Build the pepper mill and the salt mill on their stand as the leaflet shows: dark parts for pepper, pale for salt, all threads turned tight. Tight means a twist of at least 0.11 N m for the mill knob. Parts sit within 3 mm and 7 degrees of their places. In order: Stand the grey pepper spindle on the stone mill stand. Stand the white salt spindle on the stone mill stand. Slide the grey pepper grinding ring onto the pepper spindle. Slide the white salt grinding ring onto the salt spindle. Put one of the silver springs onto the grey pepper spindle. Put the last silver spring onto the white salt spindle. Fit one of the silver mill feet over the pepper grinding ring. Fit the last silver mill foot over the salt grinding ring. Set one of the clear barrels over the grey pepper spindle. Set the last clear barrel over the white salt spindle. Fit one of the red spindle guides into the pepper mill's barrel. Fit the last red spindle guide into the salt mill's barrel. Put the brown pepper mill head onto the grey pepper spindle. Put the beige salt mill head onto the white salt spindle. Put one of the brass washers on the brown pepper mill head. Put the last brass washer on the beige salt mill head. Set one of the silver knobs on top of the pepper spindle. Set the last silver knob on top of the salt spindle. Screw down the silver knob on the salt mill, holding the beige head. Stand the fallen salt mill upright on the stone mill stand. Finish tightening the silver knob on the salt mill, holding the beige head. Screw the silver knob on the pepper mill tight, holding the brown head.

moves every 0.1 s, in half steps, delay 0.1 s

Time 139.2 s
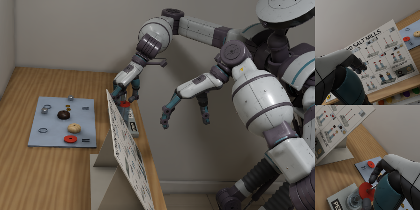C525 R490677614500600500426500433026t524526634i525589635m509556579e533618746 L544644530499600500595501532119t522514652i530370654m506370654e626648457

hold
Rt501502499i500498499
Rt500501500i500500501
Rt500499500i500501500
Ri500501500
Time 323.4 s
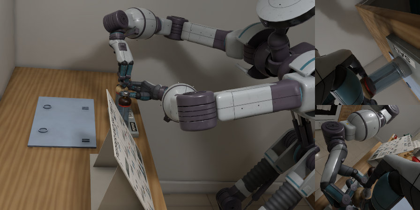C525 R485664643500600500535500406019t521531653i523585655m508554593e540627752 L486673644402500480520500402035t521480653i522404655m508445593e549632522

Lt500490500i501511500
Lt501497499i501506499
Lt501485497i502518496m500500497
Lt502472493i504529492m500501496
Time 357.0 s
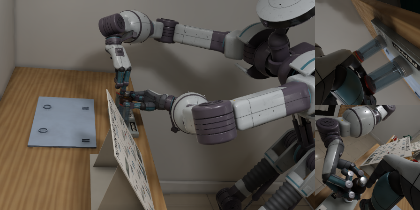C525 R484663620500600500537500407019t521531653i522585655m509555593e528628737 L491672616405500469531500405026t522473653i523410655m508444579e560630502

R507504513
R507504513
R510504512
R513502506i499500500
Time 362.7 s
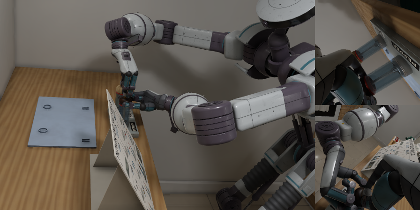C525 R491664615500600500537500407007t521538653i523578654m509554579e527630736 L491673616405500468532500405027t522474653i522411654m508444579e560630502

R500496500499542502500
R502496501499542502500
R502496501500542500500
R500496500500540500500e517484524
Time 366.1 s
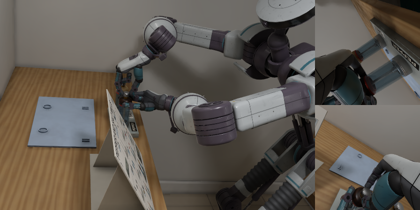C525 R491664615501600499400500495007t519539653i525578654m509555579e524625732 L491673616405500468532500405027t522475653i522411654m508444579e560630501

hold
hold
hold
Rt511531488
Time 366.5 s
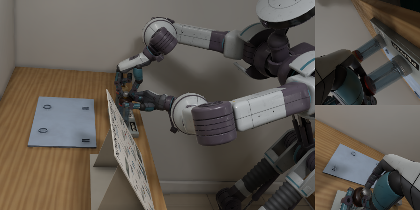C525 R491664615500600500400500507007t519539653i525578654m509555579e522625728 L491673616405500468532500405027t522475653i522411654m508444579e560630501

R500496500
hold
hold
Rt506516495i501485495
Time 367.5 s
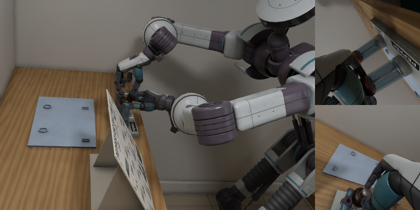C525 R491664615500600500400500507011t519536653i525581654m509555579e521625728 L491673616405500468532500405027t522475653i522411654m508444579e560630502

Rt502492500i499508500m500499507
Ri498507500m500500507
Rt501496500i498503500m500500507
Ri498499500m500500507
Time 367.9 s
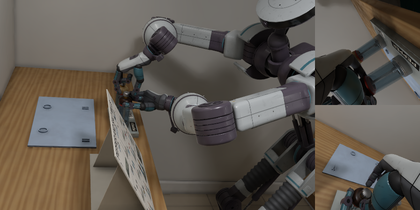C525 R491664615500600500400500508022t521529653i523588654m509555585e521625728 L491673616405500468532500405027t522475653i522411654m508444579e560630502

Rt500501500i499498500m500499506
Rm500500503
Rm499500502
R500502500500476500500e515494528
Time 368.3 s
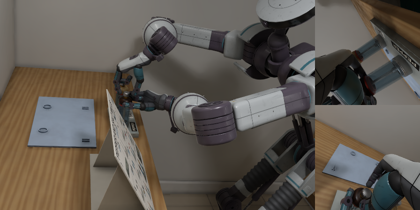C525 R491664615500600500400500508020t521530653i522586654m509554591e521625728 L491673616405500468532500405027t522475653i522411654m508444579e560630502

R500502500500434500500
R501500503500404500500m500500501
R500500504498396499500e561486584
R498500504496402498500
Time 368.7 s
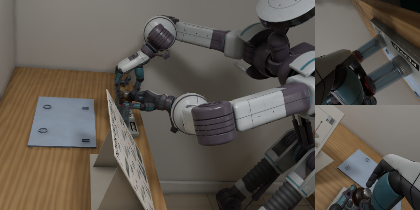C525 R492664615500600501407500462020t521530653i522586654m508554592e527624737 L491673616405500468532500405027t522475653i522411654m508444579e560630502

R497500501496408498500
R500502500496414498500e526502529
R497500501498416499500t500498500
R499500502498418499500
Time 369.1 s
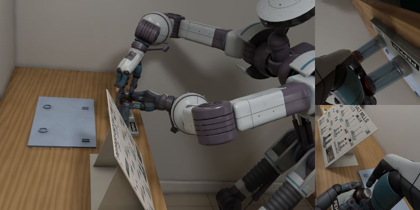C525 R492664615500600501441501419018t522532653i522586654m508554593e535623747 L491673616405499468532500405027t522474653i522411654m508444579e560630502

R500502500498416499500
R498502499499414497500
R496502498499406497500
R498502499499412497500
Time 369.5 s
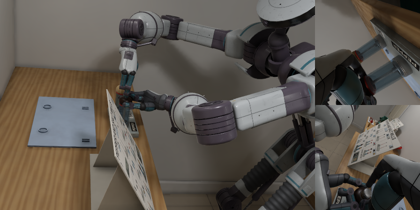C525 R492664615499600500494500400020t522530653i522586654m508554593e533625744 L491673616405500468532500405027t522474653i522411654m508444579e560630502

R498500499499444497500
R500500500
hold
hold
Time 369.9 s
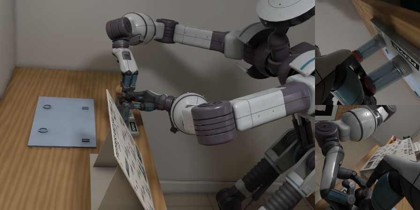C525 R491664615500600499535499406020t522530653i522586654m508554593e528628737 L491673616405500468532500405027t522474653i522411654m508444579e560630502

hold
hold
hold
R498502499
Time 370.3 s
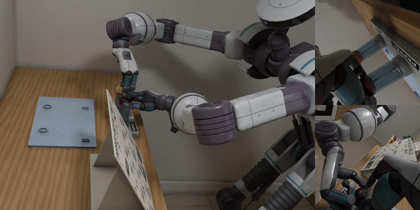C525 R491664615500600500534500406020t522530653i522586654m508554593e528628737 L491673616405500468532500405027t522474653i522411654m508444579e560630502

hold
R500502500
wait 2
R498500499i500501500
Rt500503500i500497500
Rt500507500i501493500
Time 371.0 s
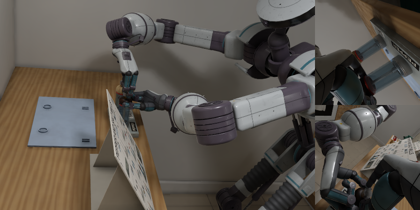C525 R491664615500600500534500406020t522530653i522586654m508554593e528628737 L491673616405500468532500405027t522474653i522411654m508444579e560630502

Rt500510500i501490500
Rt500510500i501490500
Rt500502499i500497499
Rt501512496i502487495m500500497
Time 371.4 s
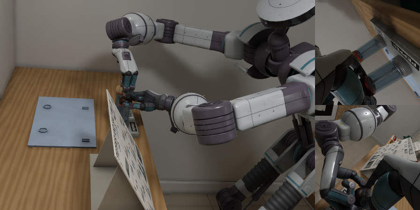C525 R491664615500600500534500406010t522537653i523580655m508554593e527628737 L491673616405500468532500405027t522474653i522411654m508444579e560630502

Rt503524491i505475490m500499496
R497500501500502500500t503530489i505471488
R499500502500516500500m500500496
R500498500500530500500t503530489i505470488m500500496
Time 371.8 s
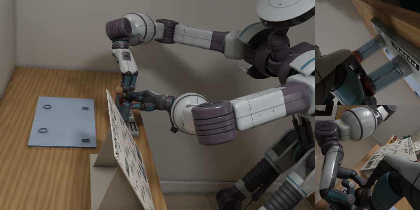C525 R491664615501600500534500406007t522538652i524578654m508553589e527629737 L491673616405500468532500405027t522474653i522411654m508444579e560630502

R500498500500540500500m500500496
R500498500499542502500t506530489m500500496
R499500502499542502500
R499500502500542500500t508530489m500500496e516486522
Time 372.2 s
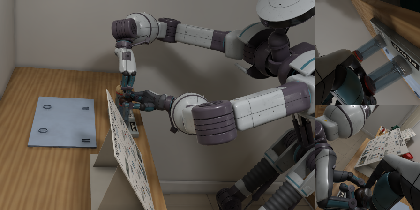C525 R491664615501600500511500401007t518538652i524577654m508554585e531628741 L491673616405500468532500405027t522474653i522411654m508444579e560630502

R499500502500542500500
R500500500499542502500m500501497
R500500500499542502500
R499500502500542500500
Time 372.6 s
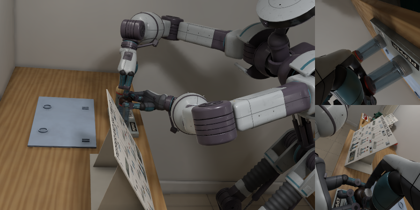C525 R491664615500600500482500402007t518538652i525577654m509554580e534626745 L491673616405500469531500405027t522474653i522411654m508444579e560630502

R499500502500542500500t509531489i504472489m500501499
R497500501499542502500
R500500500501542503500e500490500
R500500500502542501500t510531489
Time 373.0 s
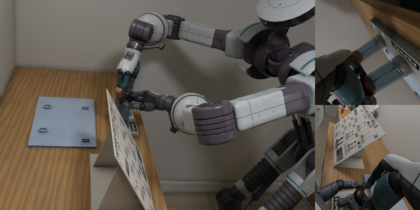C525 R491664615501600500455500411008t518538652i525577654m508555579e535625747 L491673616405500469531500405027t522474653i522411654m508444579e560630502

R500500500500542500500
R497500501500540500500
R499500502500526500500t511531488
hold
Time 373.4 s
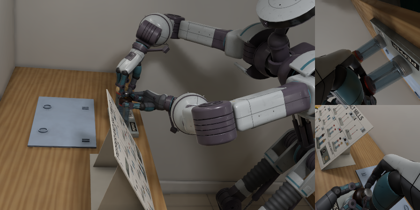C525 R491664615501600500432500427008t519538652i525577654m508556579e534624747 L491673616405500469531500405026t522474653i522411654m508444579e560630502

hold
hold
hold
R500498500502518501500
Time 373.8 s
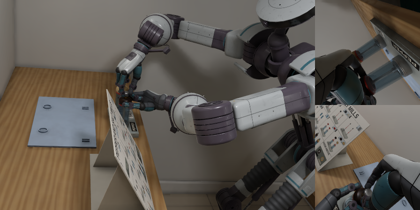C525 R491664615500600499429500430007t522539652i525577654m508556579e534624746 L491673616405500469531500405026t522474653i522410654m508444579e560630502

R500498500502534501500
R501500498500542500500e483494480
R500498500500540500500
R500498500502526501500
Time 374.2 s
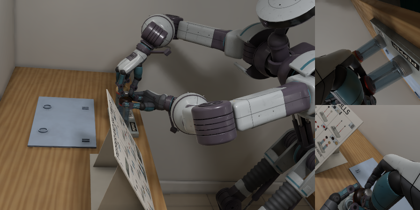C525 R491665615500600499417500444007t522539652i525577654m508556579e532624744 L491673616405500469531500405026t521474653i522410654m508444579e560630502

hold
hold
hold
hold
Rt504516495i501486495
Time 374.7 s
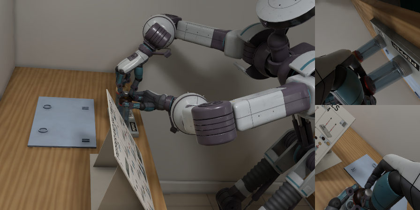C525 R491664615500600500412500453007t522539652i525577654m508556579e531623742 L491673616405500469531500405026t521474653i522410654m508444579e560630502

Rt500501500i500499500
Rt500499500i500501500
hold
Rt501500500i500501500
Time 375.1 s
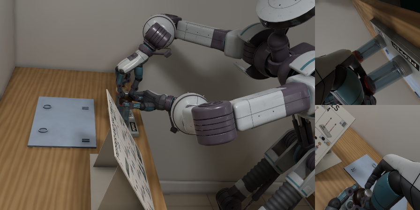C525 R491664615500600500411500453011t521536653i525579654m508556579e531623742 L491673616405500469531500405026t522474653i522410654m508444579e560630502

hold
Rt500496500i499504500m500500501
Rt500493500i498507500m500499506
Rt500493500i498508500m500500507
Rt500497500i499504500m500500507
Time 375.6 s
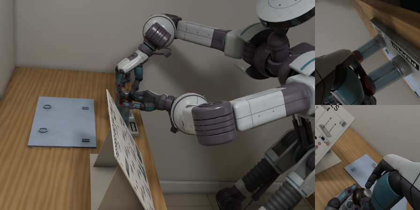C525 R491664615500600500411500454016t522533653i524583654m508555581e531623742 L491673616405500468532500405026t522474653i522411654m508444579e560630502

Ri499500500m500500507
Rm500500503
Rm500500503
Rm500500503
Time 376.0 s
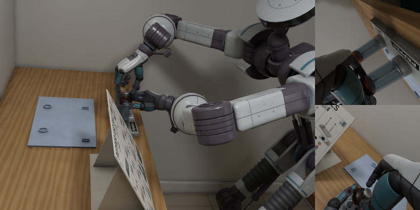C525 R491664615500600500411500453021t522530653i522587654m509555589e531623742 L491673616405500468532500405026t522474653i522411654m508444579e560630502

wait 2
Rm500500501
R502500501
hold
Rt499500501
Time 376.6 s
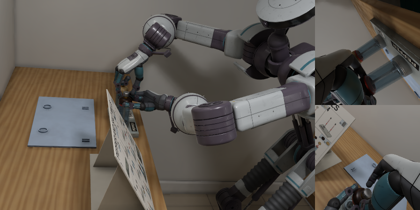C525 R491664615500600500412500453020t522530653i522586654m509554592e531623742 L491673616405500468532500405026t522474653i522411654m508444579e560630502

Rt499499501
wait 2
R500480500
R498458499
R496442498
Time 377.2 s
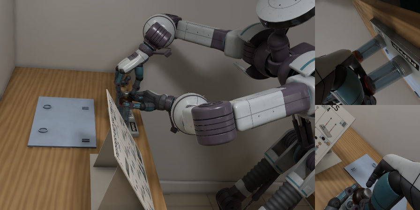C525 R492663615500600500411500453020t521530654i522586654m509554592e530623742 L491673616405499468532500405026t522474653i522411654m508444579e560630502

R498448499
R498466499
Rt500500499
hold
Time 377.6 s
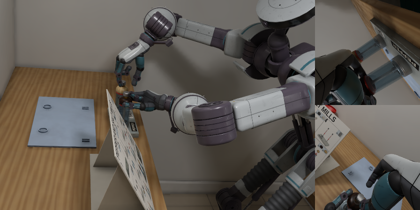C525 R491653615500600500411500454020t521530654i522586654m509554592e530620741 L491673616405500468532500405026t522474653i522411654m508444579e560630502

hold
hold
R495490518500492500500t500496500i499504500 Lt502483497i502516497
R489478535500484500500t500493500i499507500e530486538 Lt499500500i500501500
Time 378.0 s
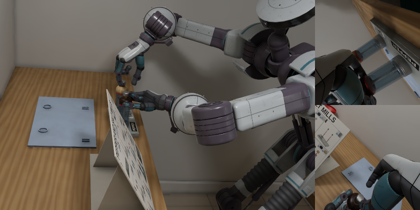C525 R491653615500600500412500453021t521530653i522587654m509554592e529620741 L491673616405500468532500405026t522474653i522411654m508444579e560630502

R483468552498476499500 Lt500501500i500499500
R483466556498472499500
R483470552499474497500 Lt500500499
R486474542500480500500 Li500499500
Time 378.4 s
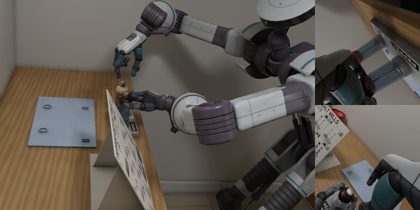C525 R488647625500600500421500439030t521523653i522593654m509554593e537617749 L491673616405500468532500405030t521476653i522408655m508444579e560630502

R490486524500488500500 Lt501504500i500496500m500500501
L503500499t501509501i500491500m500501506
L515496505t500512501i500489500m500500507
L532492512t500511500i500489500m500500507e495502506
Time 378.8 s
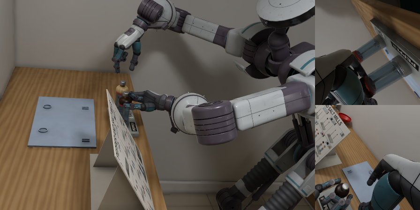C525 R486644629500600500426500433031t521523653i522593654m509554593e541617754 L491673616405500468532500405039t522482653i522402655m508444582e560630502

R500500500 L554488521t500506500i500494500m500500507e491504513
L569486523t500502500m500501506e489508517
L576482527m500501505e487512521
L574484526e487516527
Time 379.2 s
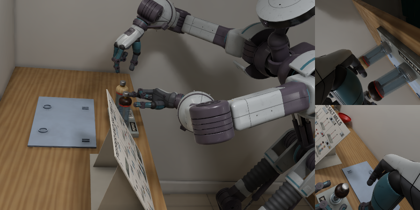C525 R486644629500600500425500433031t521523653i522593654m509554593e541617753 L502670620405500468532500405050t522490653i522394655m508445591e558631504

L563486523e487514525
L547490517e489510521
L527496509
hold
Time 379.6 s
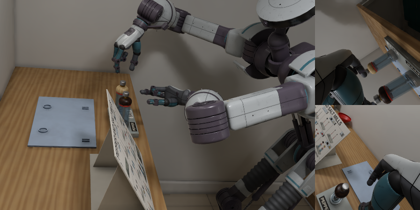C525 R486644629500600500425500433031t521523653i522593654m509554593e541617753 L514668624405500469531500405050t522490653i522394655m508445592e556633508

hold
hold
hold
hold
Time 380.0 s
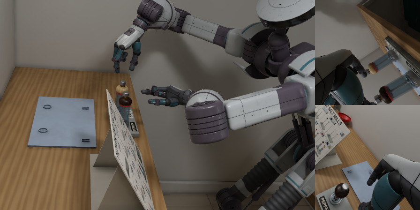C525 R486644629500600500425500433031t521523653i522593654m509554593e541617753 L515668624405500468532500405050t522490653i522394655m508445592e556634509

hold
hold
hold
hold
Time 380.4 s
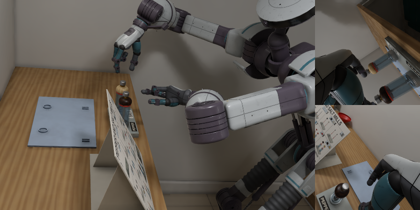C525 R486644629500600500425500433031t521523653i522593654m509554593e541617753 L515668624405500468532500405050t522490653i522394655m508445592e556634509

done
